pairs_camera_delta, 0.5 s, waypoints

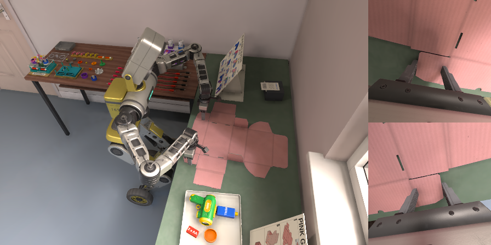R 41 195 1388, 6 64 77, -26 75 -61, 60. L 129 -50 1600, 4 69 73, -26 71 -65, 60. Base. Camera 1942, -5 -66 -75

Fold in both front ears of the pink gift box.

R: position x=+3 y=-10 z=+2 rotation rx=-9.1 ry=-1.7 rz=+2.2 grip=+1 | L: position x=-3 y=+4 z=-10 rotation rx=+9.8 ry=+1.7 rz=-2.1 grip=-1 | base forward=+0 left=+0 turn_left=+0.1
